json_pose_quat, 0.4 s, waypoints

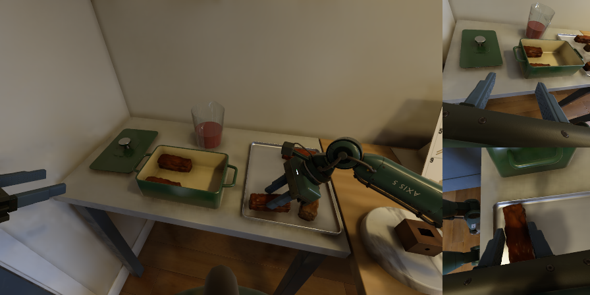R 431 -134 830, 4 60 -80, 100 -8 -1, 39. L 374 352 959, 75 -43 -49, -50 -87 -1, 65. Base. Head 0 40. Camera 114 0 1268, 77 0 -64, 0 -100 0
{"right": {"position": [0.431, -0.134, 0.830], "rotation": [0.216, -0.700, -0.641, -0.229], "gripper": 0.039}, "left": {"position": [0.374, 0.352, 0.959], "rotation": [0.128, 0.835, -0.225, 0.486], "gripper": 0.065}, "base": [0.000, 0.000, 0.000], "head": [-0.001, 0.697]}

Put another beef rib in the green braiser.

{"right": {"position": [0.435, -0.123, 0.901], "rotation": [0.215, -0.701, -0.640, -0.231], "gripper": 0.029}}
